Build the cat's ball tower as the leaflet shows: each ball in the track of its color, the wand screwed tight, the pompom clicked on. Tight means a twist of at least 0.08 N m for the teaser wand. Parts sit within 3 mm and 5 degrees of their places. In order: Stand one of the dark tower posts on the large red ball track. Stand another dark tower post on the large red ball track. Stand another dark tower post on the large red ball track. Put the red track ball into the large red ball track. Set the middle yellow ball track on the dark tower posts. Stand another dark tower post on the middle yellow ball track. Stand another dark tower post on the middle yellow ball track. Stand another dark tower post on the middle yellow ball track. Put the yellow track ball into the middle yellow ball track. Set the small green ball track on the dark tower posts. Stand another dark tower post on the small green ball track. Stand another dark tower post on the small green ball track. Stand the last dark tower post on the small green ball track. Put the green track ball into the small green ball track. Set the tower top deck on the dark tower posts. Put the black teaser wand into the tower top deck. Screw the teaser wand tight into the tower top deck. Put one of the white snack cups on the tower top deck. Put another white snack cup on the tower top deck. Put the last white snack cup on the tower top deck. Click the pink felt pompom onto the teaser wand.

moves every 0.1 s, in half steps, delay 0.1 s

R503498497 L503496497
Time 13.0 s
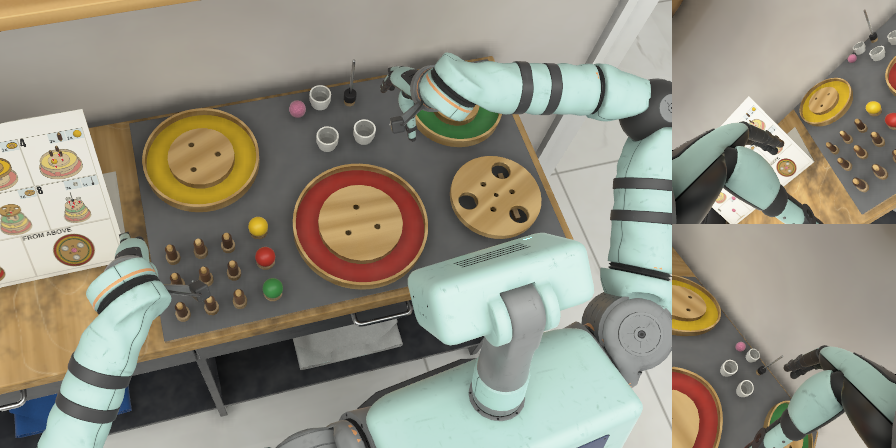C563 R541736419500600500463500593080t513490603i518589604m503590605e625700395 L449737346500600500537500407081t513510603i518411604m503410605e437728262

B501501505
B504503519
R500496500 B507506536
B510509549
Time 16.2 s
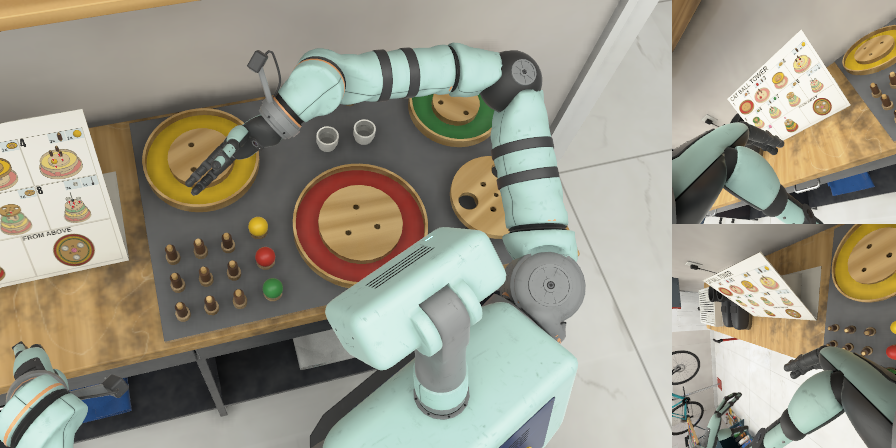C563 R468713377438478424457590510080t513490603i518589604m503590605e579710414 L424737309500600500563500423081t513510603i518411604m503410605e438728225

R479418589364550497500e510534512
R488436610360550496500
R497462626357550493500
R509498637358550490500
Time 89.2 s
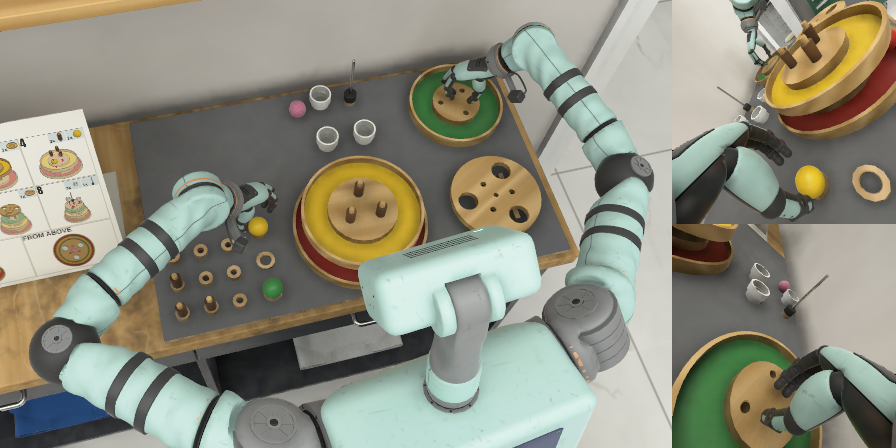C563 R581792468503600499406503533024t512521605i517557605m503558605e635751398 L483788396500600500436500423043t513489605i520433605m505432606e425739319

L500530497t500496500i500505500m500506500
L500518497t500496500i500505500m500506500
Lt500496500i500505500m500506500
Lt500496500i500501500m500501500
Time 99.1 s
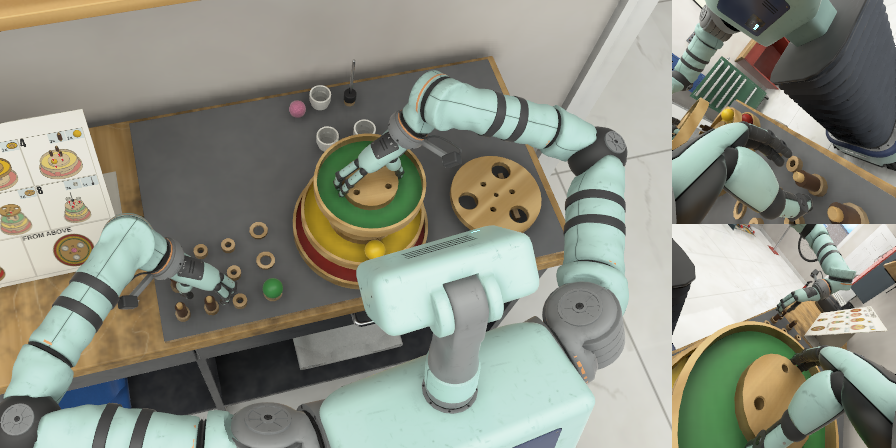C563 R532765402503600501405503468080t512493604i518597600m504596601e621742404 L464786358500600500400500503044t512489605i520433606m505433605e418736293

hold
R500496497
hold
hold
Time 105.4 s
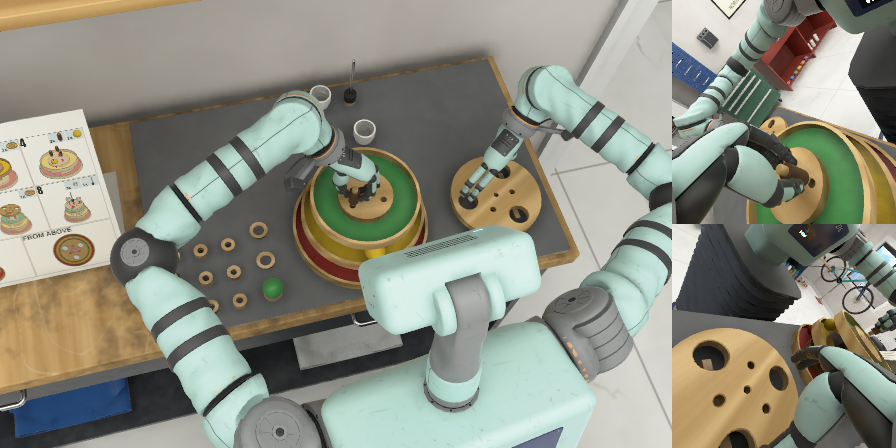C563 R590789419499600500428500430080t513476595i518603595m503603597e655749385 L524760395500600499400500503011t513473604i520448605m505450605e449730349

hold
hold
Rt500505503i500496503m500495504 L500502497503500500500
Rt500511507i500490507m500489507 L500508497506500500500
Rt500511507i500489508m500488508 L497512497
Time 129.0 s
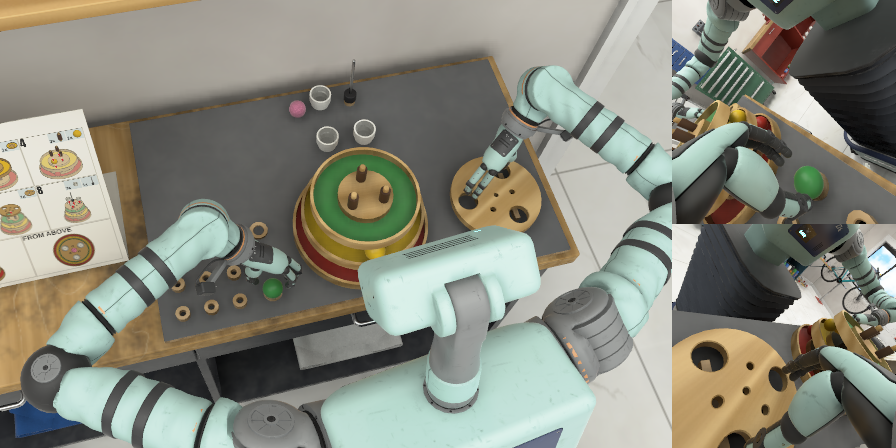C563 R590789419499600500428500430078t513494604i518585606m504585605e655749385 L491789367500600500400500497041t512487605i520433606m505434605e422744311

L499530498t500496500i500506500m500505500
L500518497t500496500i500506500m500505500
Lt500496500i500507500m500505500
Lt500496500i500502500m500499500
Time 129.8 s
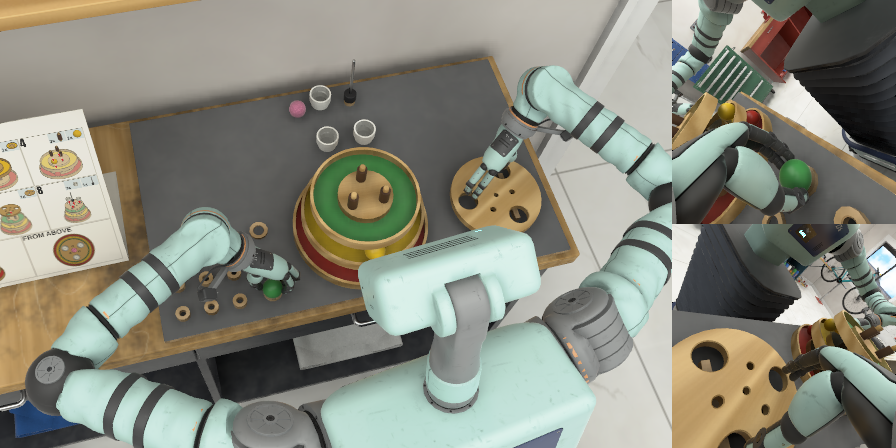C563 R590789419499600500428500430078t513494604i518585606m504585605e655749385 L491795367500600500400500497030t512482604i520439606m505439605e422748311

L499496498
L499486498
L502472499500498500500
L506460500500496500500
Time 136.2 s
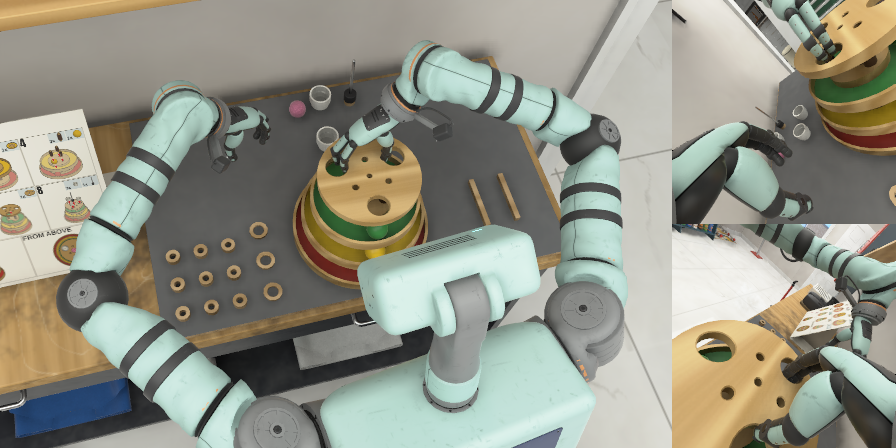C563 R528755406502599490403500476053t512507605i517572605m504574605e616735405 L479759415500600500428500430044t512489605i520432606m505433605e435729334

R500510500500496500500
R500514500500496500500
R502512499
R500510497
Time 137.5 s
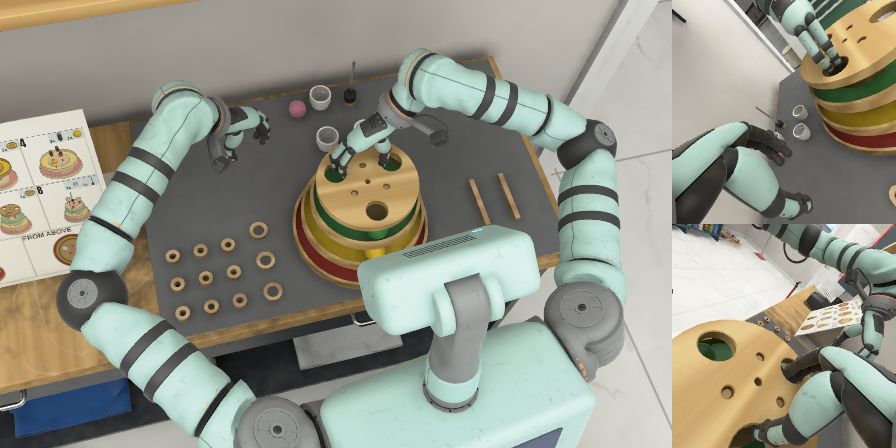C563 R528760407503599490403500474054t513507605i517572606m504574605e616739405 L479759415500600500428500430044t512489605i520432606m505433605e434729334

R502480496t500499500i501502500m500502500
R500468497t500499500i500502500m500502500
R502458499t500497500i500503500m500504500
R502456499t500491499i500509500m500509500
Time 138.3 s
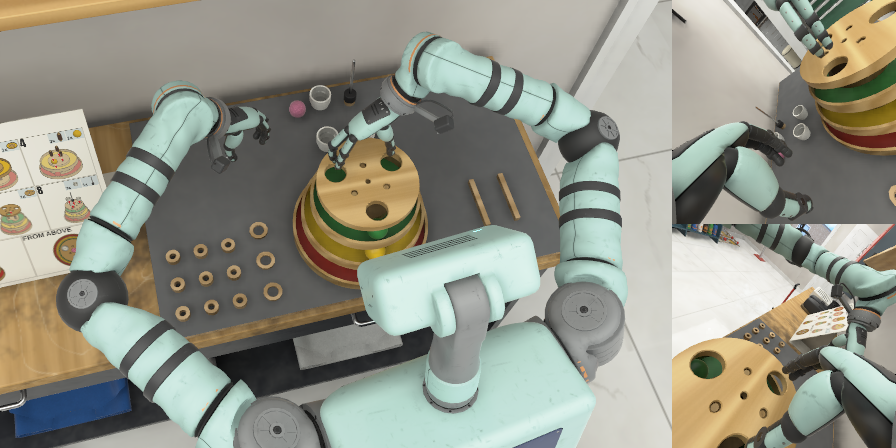C563 R528751406503599490403500474079t512494604i518586605m504586606e615733405 L479759415500600500428500430044t512489605i520432606m505433605e435729334

Rt500501500
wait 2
Rt500499500i501502500m500501500
Rt500497500i501504500m501503500
Rt500495499i502505499m501505500
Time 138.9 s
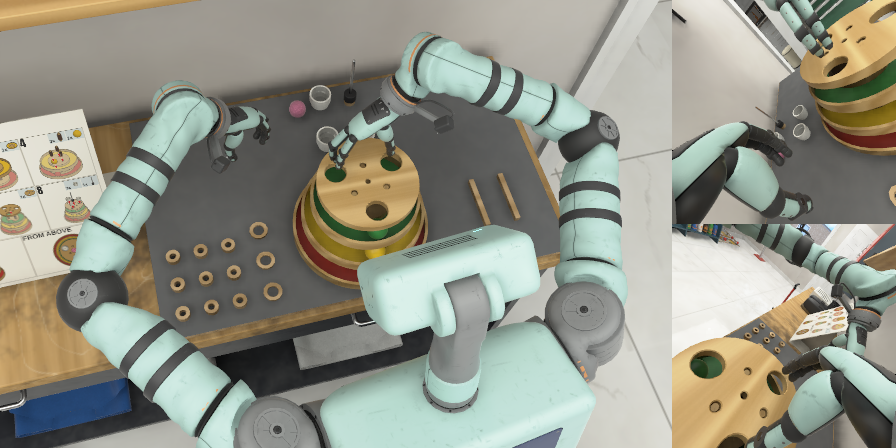C563 R528751406503599490403500474076t512495604i518584605m504584606e615733405 L479759415500600500428500430044t512489605i520432606m505433605e435729334

Rm501505500
hold
hold
hold
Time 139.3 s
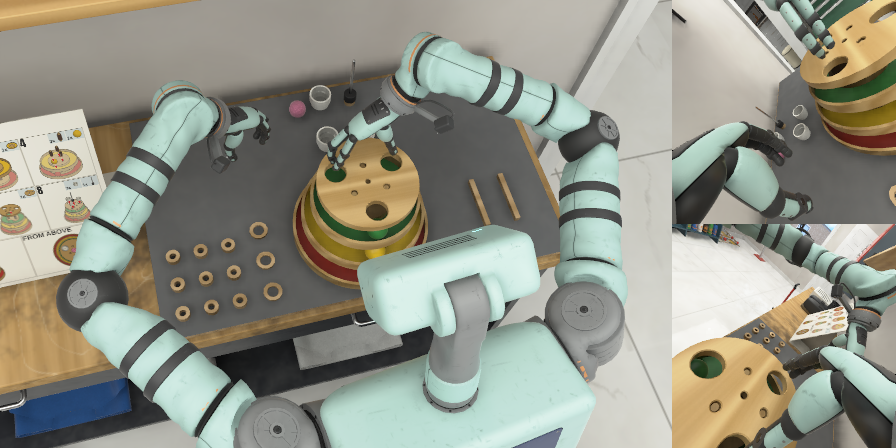C563 R528751406503599490403500474080t512490603i520589604m505589606e615733405 L479759415500600500428500430044t512489605i520432606m505433605e435729334

hold
R498496525504510502500t500505501i500495501m501495500
R496496554510520502500t500511501i500489501m501489500
R496498569514524501500t500512501i500488501m500489500
R494498579517528501500t500512500i500489500m500489500
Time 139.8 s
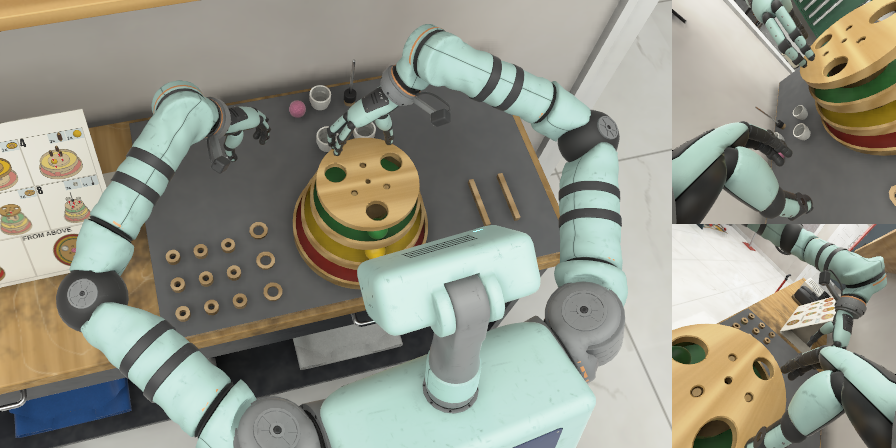C563 R527751415501600494401500484072t512497605i520581606m506582606e615733405 L479759415500600500428500430044t512489605i520432606m505433605e435729334

R490496584518532503500t500511500i500489500m500489500
R492496586520532502500t500512500i500490500m500488500
R493498587520532499500t500504500i500499500m500498500
R492498586520532499500t501515498i500494499m500494498
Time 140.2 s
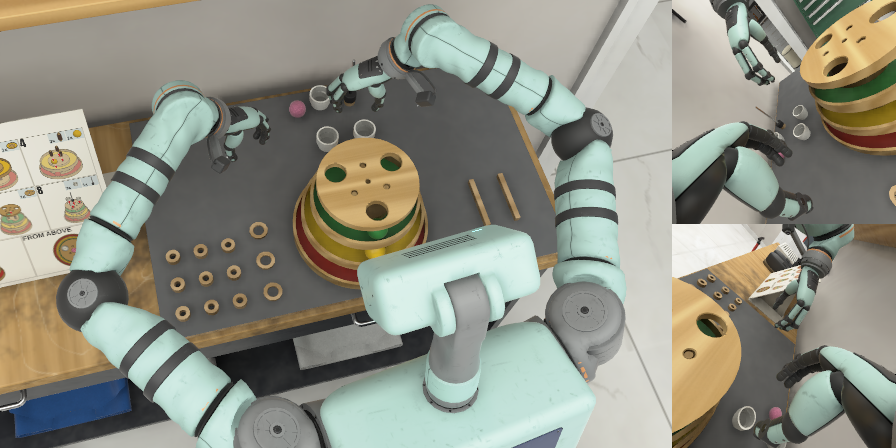C563 R525751434501600507400500507045t512511605i520568606m505569606e612732405 L479759415500600500428500430044t512489605i520432606m505433605e434729334

R492498586521532498500t500502500i500496500m500496500
R492504586520532496500t501508499i500494499m500493499
R490516582519532494500t501518496i499489499m499488498
R491534576519532494500t500497500i500501500m500500501
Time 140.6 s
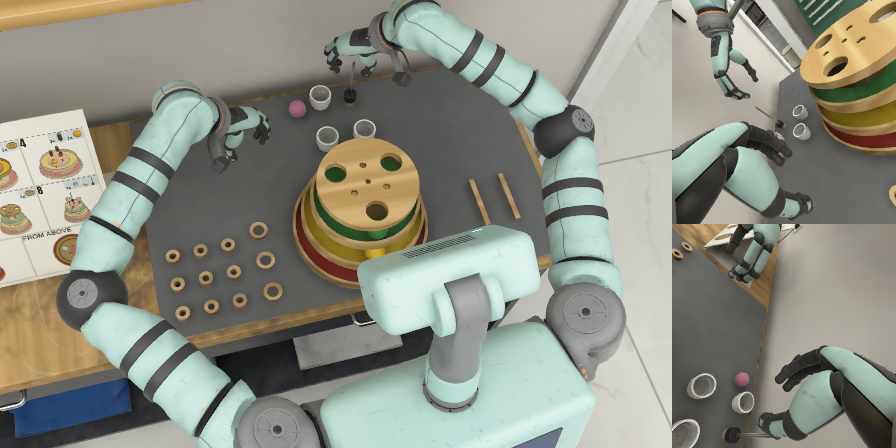C563 R523752454507598519405501530033t513518604i520563605m505564605e605731406 L479759415500600500428500430044t512489605i520432606m505433605e435729334

R492552559520532493500i500503501m500503501
R494570539519532492500
R497582518519532492500
R500588506518530490500
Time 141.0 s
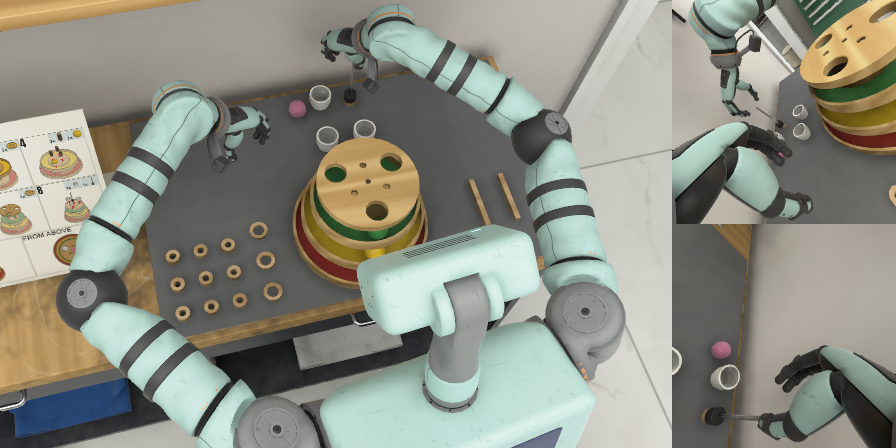C563 R522766466518594528415501553036t513515604i520564606m505564605e597734406 L479759415500600500428500430044t512489605i520432606m505433605e435729334

R500584500515528490500
R500578497513526491500
R506564500509520492500
R508546504506512495500
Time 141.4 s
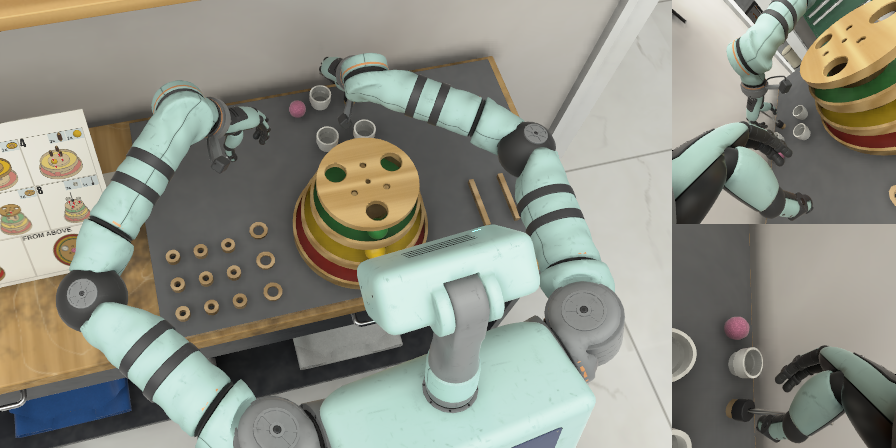C563 R522784467531589532428500569038t513514604i520565606m505564605e593742405 L479759415500600500428500430044t512489605i520432606m505433605e434729334

R506524500503506497500e487508498
hold
hold
hold
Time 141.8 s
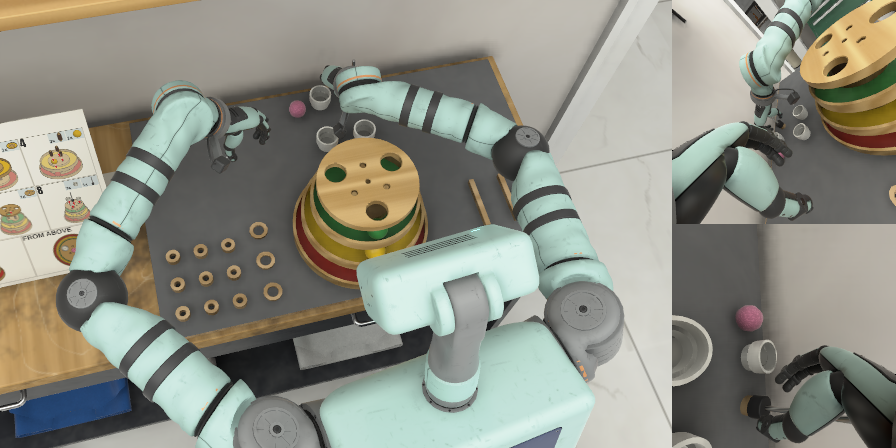C563 R523789468534588532431500572038t513514604i520565606m505564605e591745405 L479759415500600500428500430044t512489605i520432606m505433605e434729334

R502496499
hold
R504502499t500505501i500494500m500495500
R510514505
R513524510t500505500i500493500m500495500
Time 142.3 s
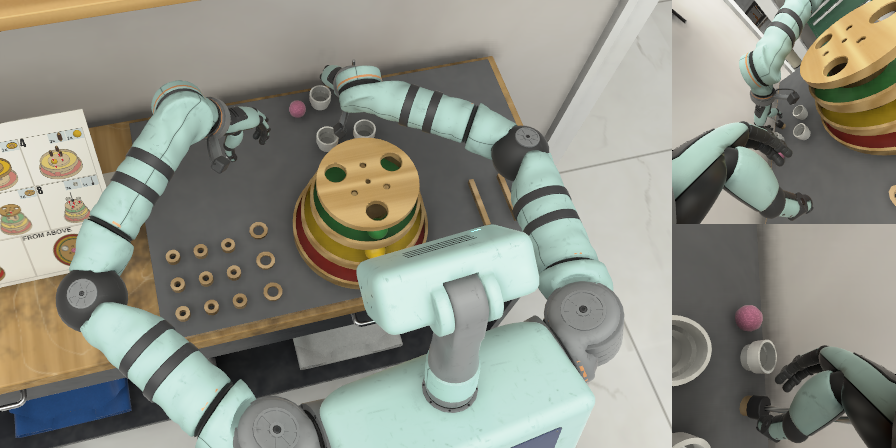C563 R523789468534588532430500572036t513514604i520564606m505564605e591745405 L479759415500600500428500430044t512489605i520432606m505433605e434729334

R515528508t500506500i500493500m500495500
R512520505t500506500i500493500m500495500
R506506500t500505500i500493500m500495500
Rt500500499i500498500m500495500
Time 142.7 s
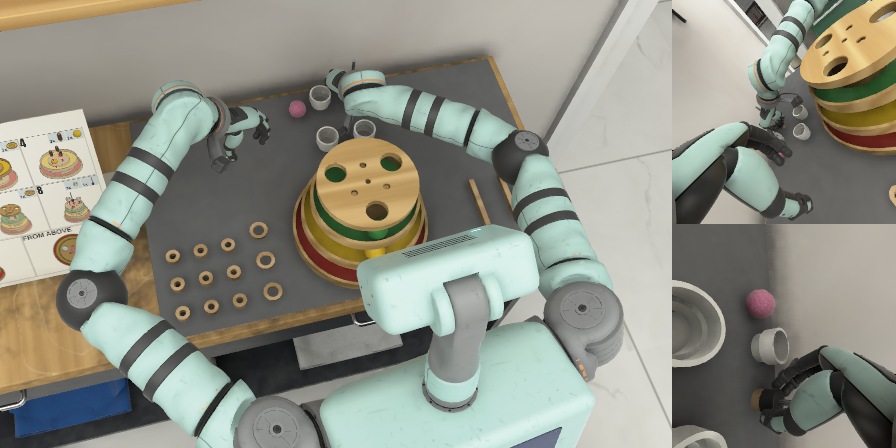C563 R525795470534588532430500572022t513521605i520555606m505557605e592748404 L479760415500600500428500430044t512489605i520432606m505433605e434729334

Rt500503499i500496499m500499499
Rt501508498i500495498m500498498
Rt501512497i499493498m500496498
R503498497t501514497i499493498
Rt501513497m500495499
R503490497t501512497
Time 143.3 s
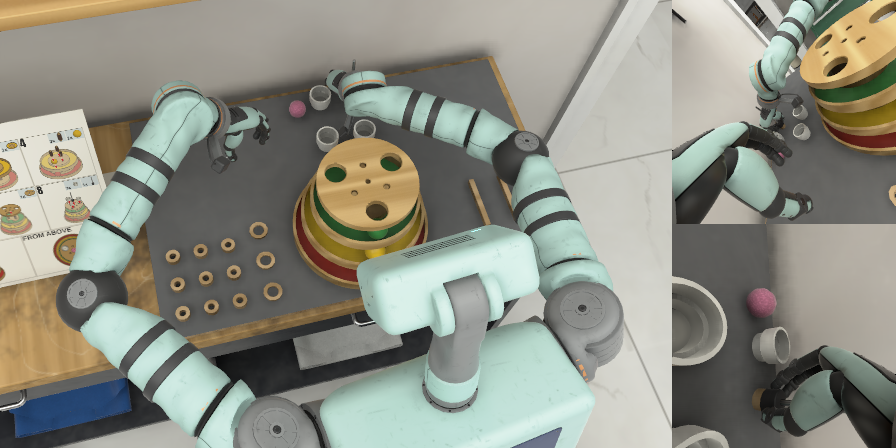C563 R525795470534588533430500572019t513522604i520553606m505555605e592748404 L479759415500600500428500430044t512489605i520432606m505433605e434729334

R502480499i499492498m500495498
R502464499500496500500
R502448496501490502500
R503432495501482502500
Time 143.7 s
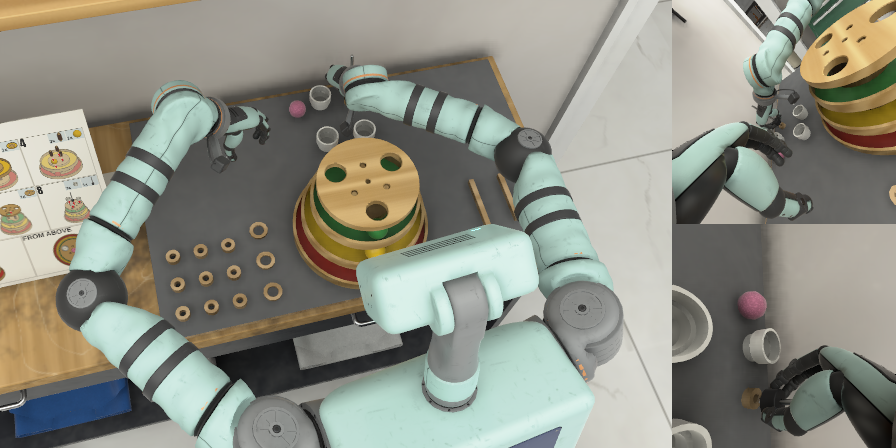C563 R525790471533588533429500570019t513522604i521553606m506555605e593746405 L479760415500600500428500430044t512489605i520432606m505433605e434729334

R505418496500474500500
R503406497500470500500
R502400496500466500500
R502398487499464498500
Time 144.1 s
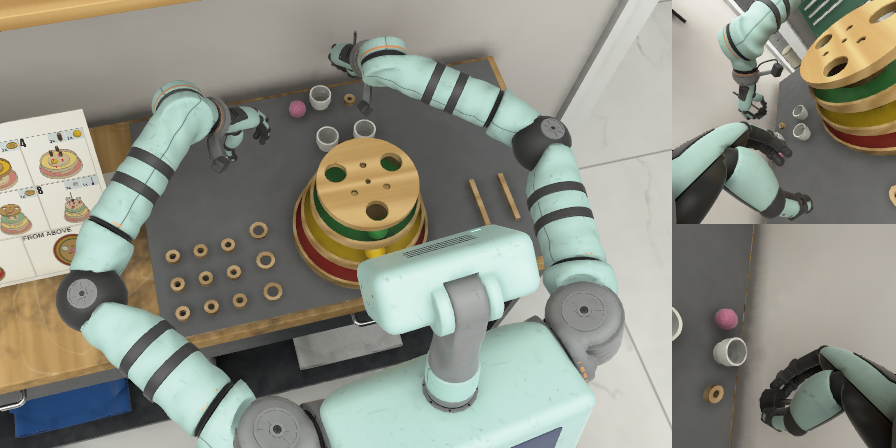C563 R525772470525588540416500554019t513522604i521553606m506555605e598739406 L479759415500600500428500430044t512489605i520432606m505433605e434729334

R506398476500464500500e518456500
R508410457498464501500 Le504498505
R509430430498464501500
R510452410500464500500
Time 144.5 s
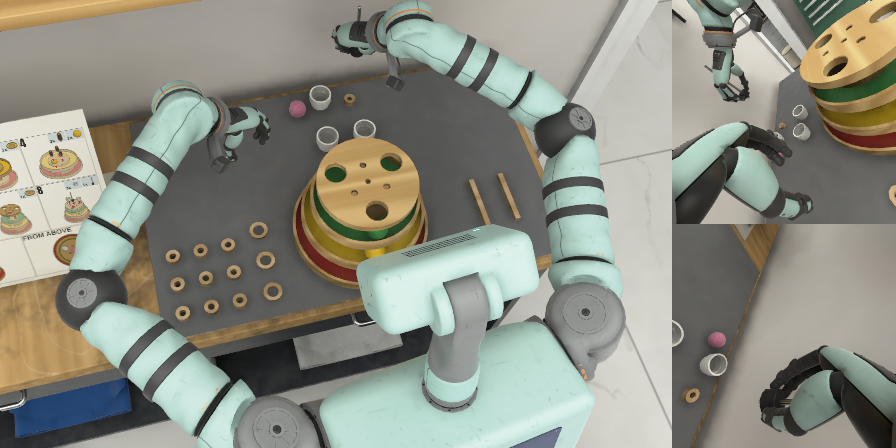C563 R526752463513588545404500528019t513522604i521553606m506555605e605730406 L479759415500600500428500430044t512489605i520432606m505433605e434729334

R511478402499464498500
R510494397497464500500
R509498396497464500500t502512497
R509500396496464498500
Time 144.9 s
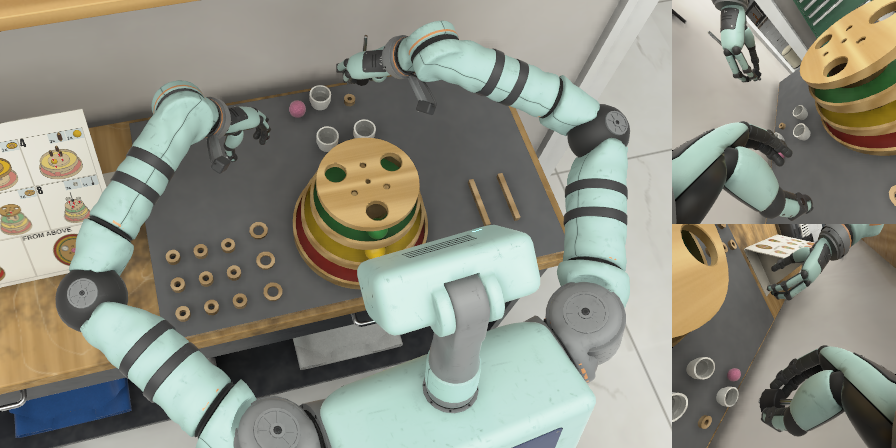C563 R527748442500588548400500501019t513522604i521553606m506555605e617728404 L479759415500600500428500430044t512489605i520432606m505433605e434728334

R510500394496464498500
R510500394497464500500
R509500396497464500500
R508502401497466500500
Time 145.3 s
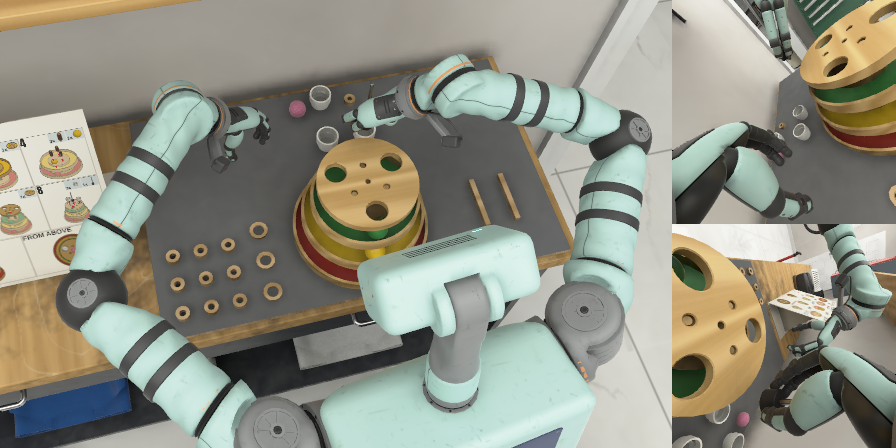C563 R529747419487588546404500473019t513522605i521553606m506555605e625729402 L479759415500600500428500430044t512489605i520432606m505433605e434728334

R509502411499470498500
R506508430497476497500
R503518451496482498500
R502518472497490500500
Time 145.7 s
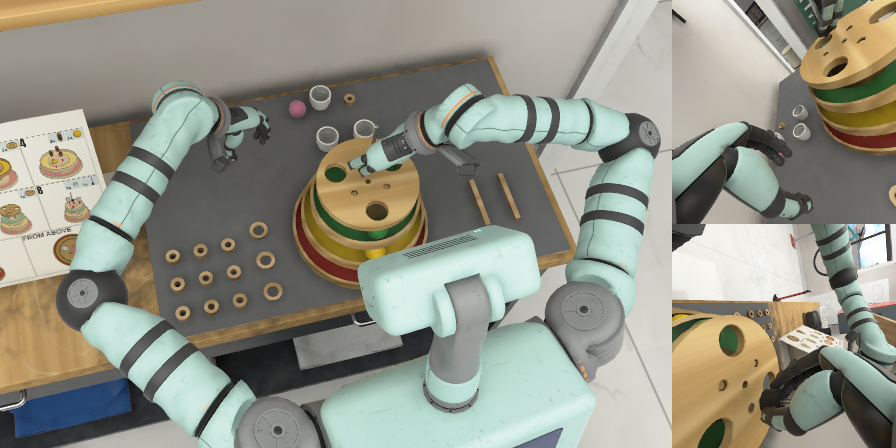C563 R530749402479588542411501454019t513522605i521553606m506555605e628729401 L479759415500600500428500430044t512489605i520432606m505433605e435728334

R502508487
hold
hold
R500504497494500500500
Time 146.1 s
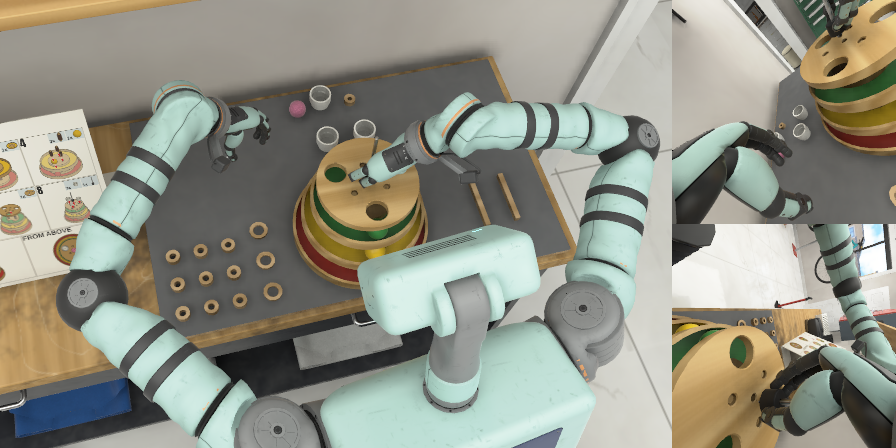C563 R530751399478588541413500451019t513522605i521553606m506555605e629731401 L479759415500600500428500430044t512489605i520432606m505433605e435728334

R499508496489500499500
R500508497
R500506497
R500506497
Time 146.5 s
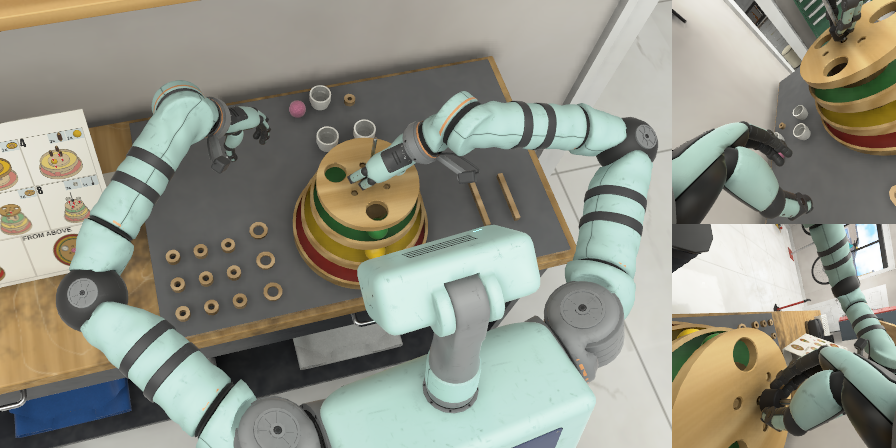C563 R530754399478590537413498451019t513522605i521553606m506555605e629732401 L479759415500600500428500430044t512489605i520432606m505433605e435728334

R500506497
Rt503512497i498492497
hold
hold
R499498498500516500500t503516496i498491497m499494498
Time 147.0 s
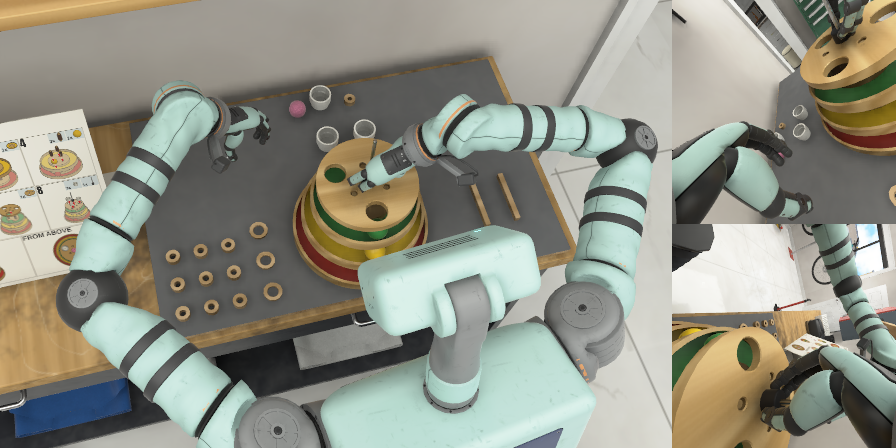C563 R530755399478590537413498451019t513522605i520552606m506555605e629733401 L479759415500600500428500430044t512489605i520432606m505433605e435728334

R499500498500536500500t503517495i498490497m499493498
R497500497500552500500t503518495
R496500495500566500500
R495500497500572500500
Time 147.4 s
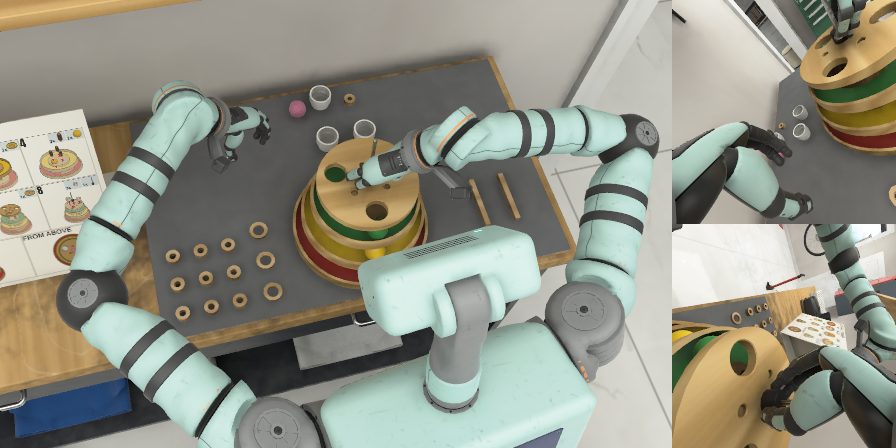C563 R530755399488590541403498474018t513523604i520553606m505554605e628729401 L479759415500600500428500430044t512489605i520432606m505433605e435728334

R494498500500572500500
R494498500500572500500
R496500498501572502500
R496498498501572502500
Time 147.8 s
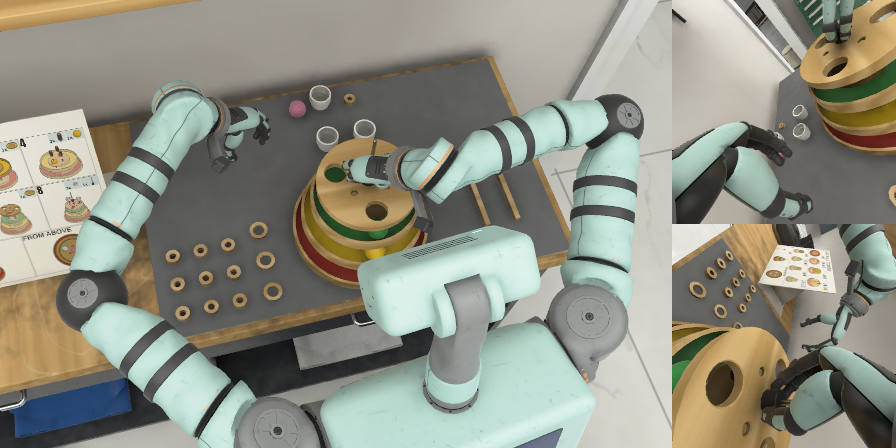C563 R529755399511591541404499528018t513523604i520553606m505554605e616717402 L479759415500600500428500430044t512489605i520432606m505433605e435728334

R496498501500572500500
R496500501502572499500
R497498500502572499500
R498498501500574500500
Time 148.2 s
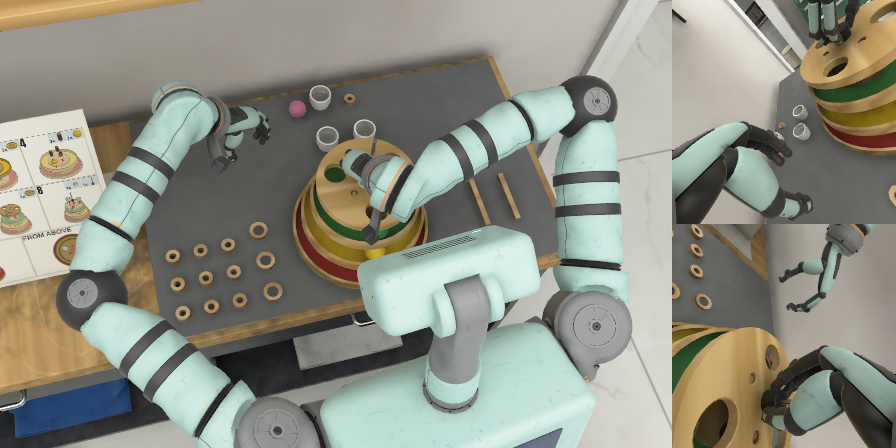C563 R529755399530591530433498574018t512523604i520553606m505555605e599702398 L479759415500600500428500430044t512489605i520432606m505433605e435728334

R500498503500574500500
R500498503500572500500
R500498503500572500500e435472458
R503498503500572500500
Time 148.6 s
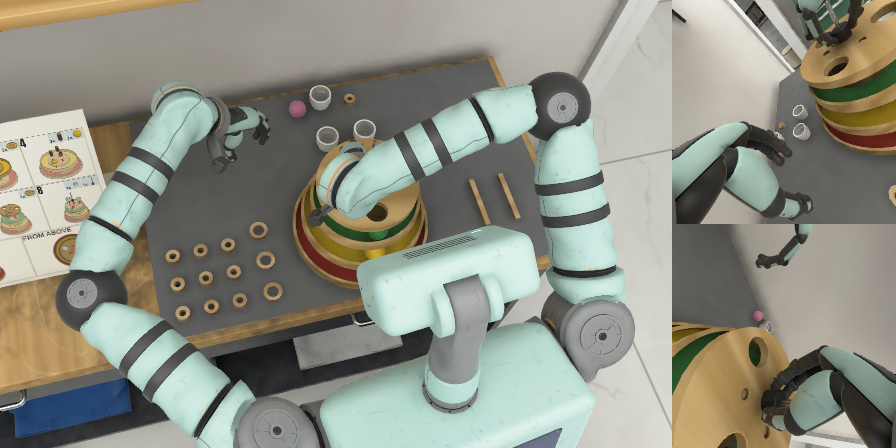C563 R529755400541591509482498598018t513523604i520553606m505555605e584690388 L479759415500600500428500430044t512489605i520432606m505433605e435728334

R503500503500570500500
R501500502500558500500
R502498499500542500500
R502498499500524500500
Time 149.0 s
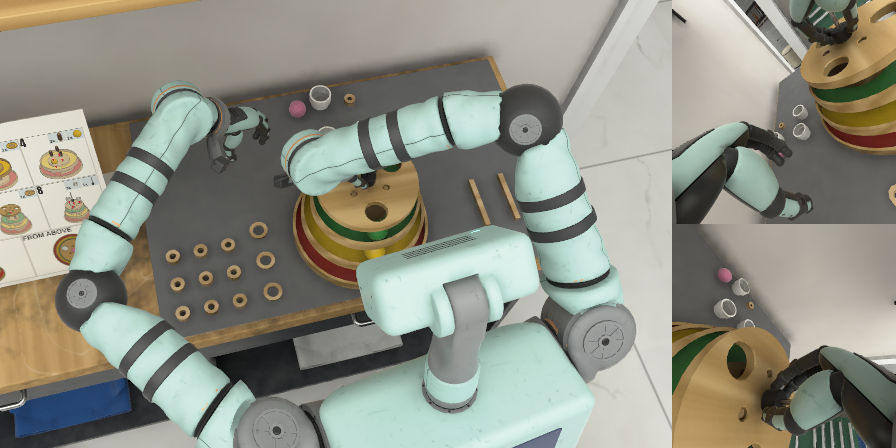C563 R529755400541590488533498595018t513523604i520553606m505555605e573685379 L479759415500600500428500430044t512489605i520432606m505433605e435728334

hold
R503500497
hold
hold
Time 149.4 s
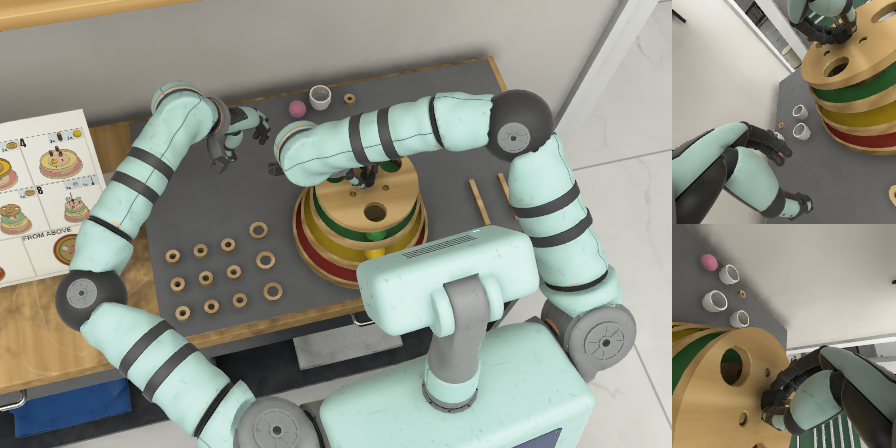C563 R529755400539590484542498591018t513523604i520553606m505555605e570685377 L479759415500600500428500430044t512489605i520432606m505433605e435728334

hold
R503500497500498500500t502510498i499493498m500495498
R503500497500496500500t500502500i500499500m500499500
R503498497501492502500t500499500i500501500m500501500e506510513
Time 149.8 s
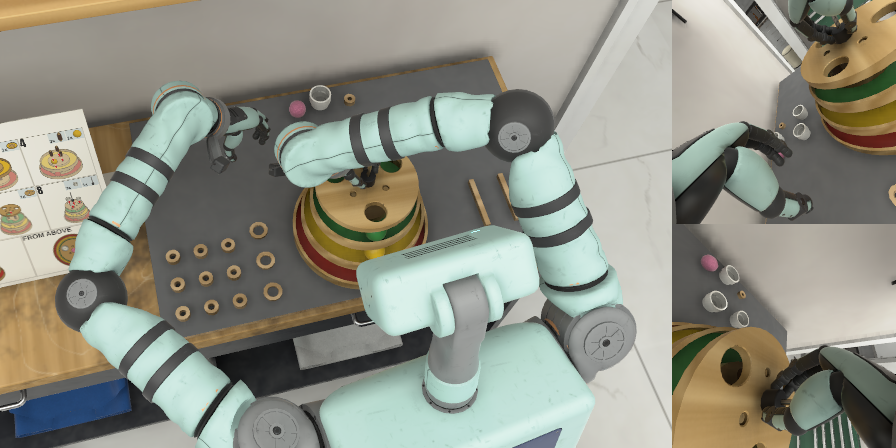C563 R529755400539591484541498591019t513522605i520553606m505555605e570685377 L479759415500600500428500430044t512489605i520432606m505433605e434728334

R503498495503486503500t500499500i500502500m500502500
R503498495504470502500t500498500i500502500m500502500
R503498495504452502500t500497500i500502500m500502500
R504498492503432500500t500493500i500509500m500507500e550520544
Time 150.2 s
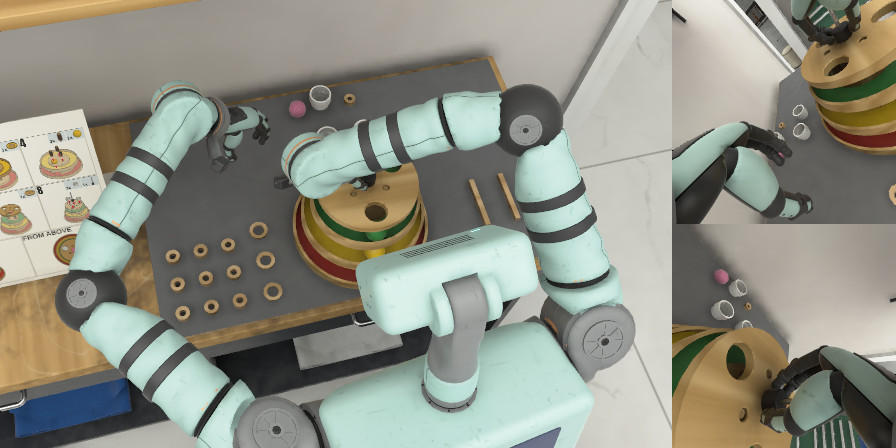C563 R529755400540591494525496597023t513520605i520556606m505557606e574685379 L479759415500600500428500430044t512489605i520432606m505433605e434728334

R505498490504416499500i500509499e566534557
R505498493503410497500i500507499e576552564
R506498495503408497500m501502500
R506498495503408497500
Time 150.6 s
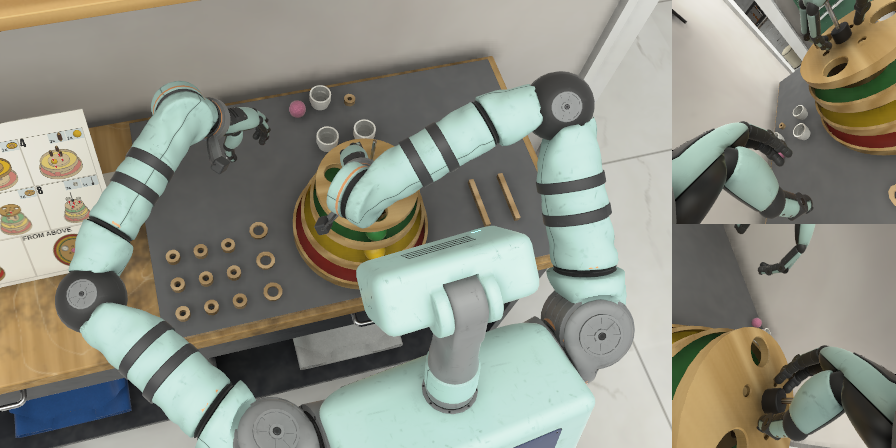C563 R529755399537590522461494592037t513514605i520564605m505564606e587691390 L479759415500600500428500430044t512489605i520432606m505433605e434728334

R508500494502408496500
R509500495502408496500i500499500
R509498498502408496500
R510498499502408496500
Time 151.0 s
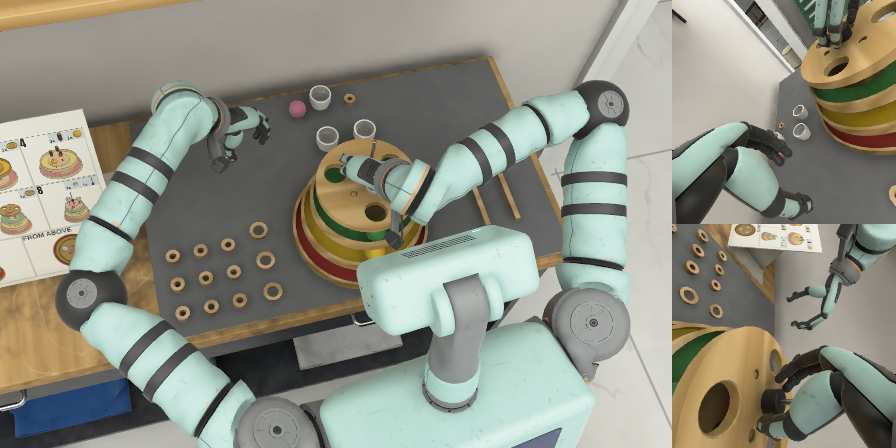C563 R529755399515589543410494544038t513514605i520564605m506564606e608709401 L479759415500600500428500430044t512489605i520432606m505433605e434728334

R508500501500408497500t500501500
R507500499500406497500
R506498500500406497500
R505498503500406497500
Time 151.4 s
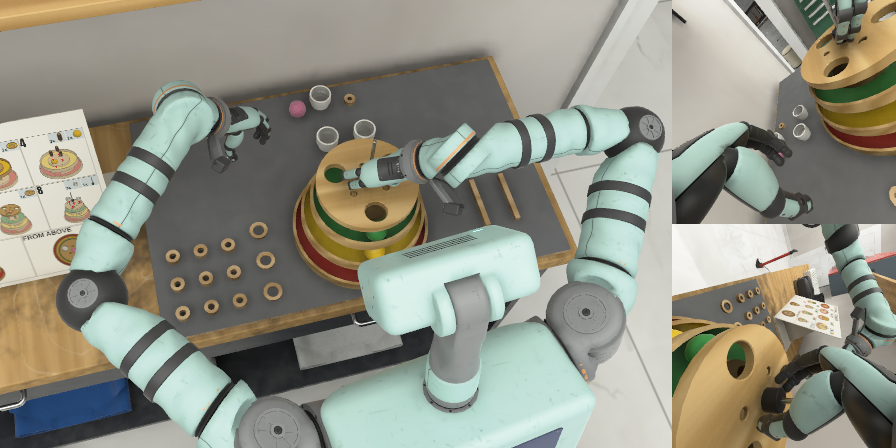C563 R530755399486588545403498474037t513514605i520564605m506564606e628724401 L479759415500600500428500430044t512489605i520432606m505433605e434728334

R504498505500410497500
R501498502499426498500
R500498500499448498500
R500496500500472500500
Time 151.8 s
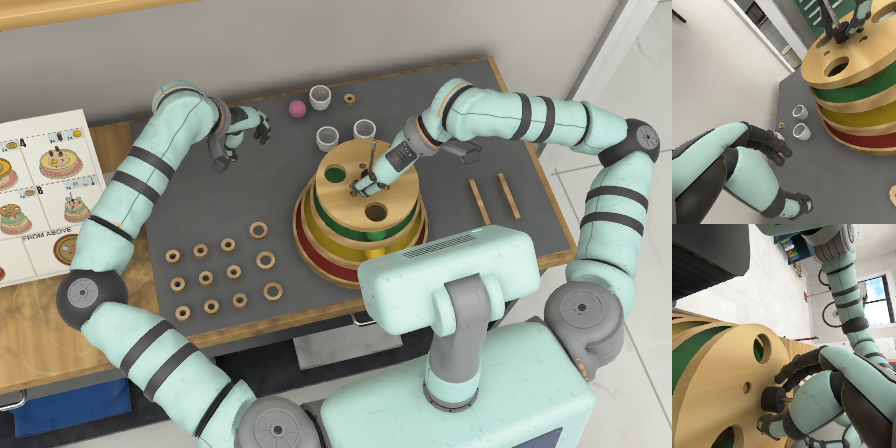C563 R530755399464588530436500423037t513515605i520564605m506564606e630732401 L479760415500600500428500430044t512489605i520432606m505433605e434728334

hold
R500498497
hold
hold
hold
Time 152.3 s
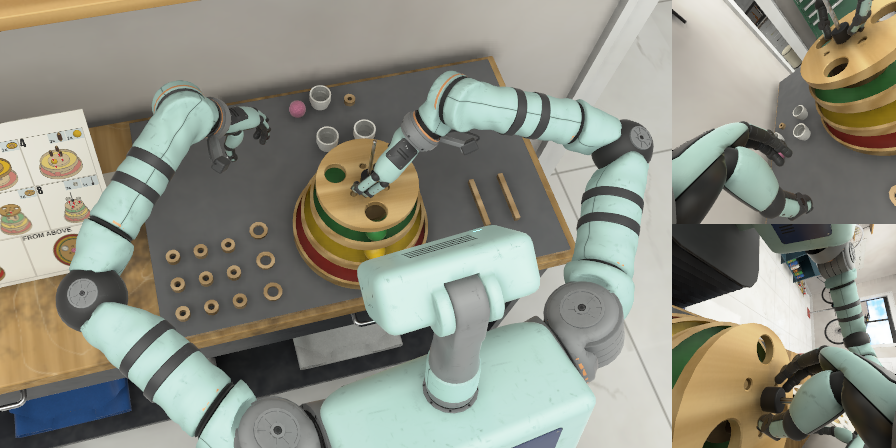C563 R530755399461588528442500419037t513515605i520564605m506564606e628734402 L479759415500600500428500430044t512489605i520432606m505433605e434728334

hold
R502498499
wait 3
Rt500506500i500495500m500494500
hold
Ri500495500m500494499
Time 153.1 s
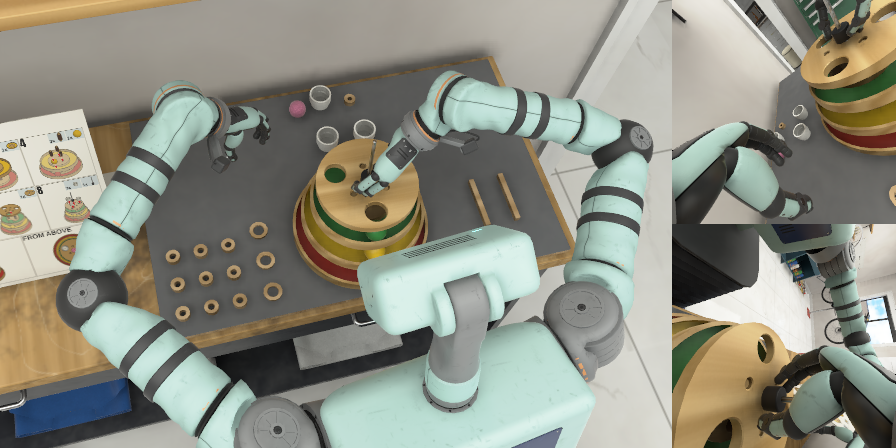C563 R530755400462588528442500419032t513517605i520562605m506561606e628734402 L479759415500600500428500430044t512489605i520432606m505433605e434728334

Rt500505499i500495500m500494499
Rt500505500i500495500m500494500
Rt500505500i500495500
Rt500502500i499499500m500499500
Rt501508498i499497499m500497498
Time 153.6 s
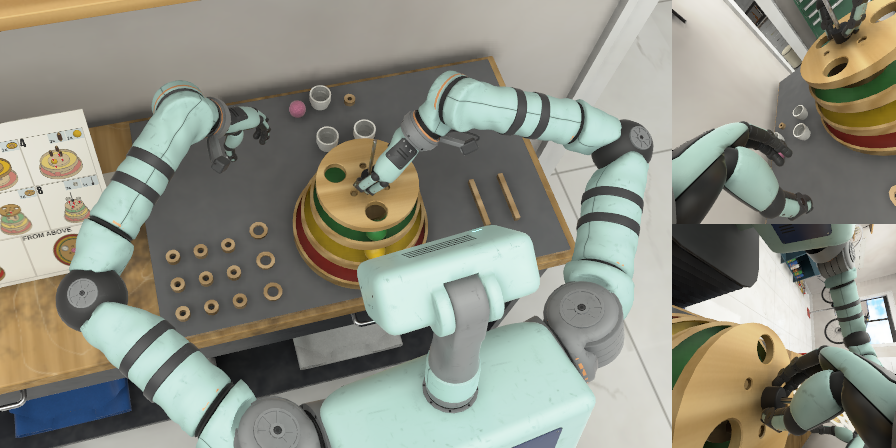C563 R530755399462588528442500419021t513522605i521556606m506555606e628734402 L479759415500600500428500430044t512489605i520432606m505433605e434728334

Rt501515495i499494498m499494496
Rt501516495i499493498m499493497
R500498497500508500500t501516495i499491498m499491497
R499498496500524500500m500491497
R499498496500544500500
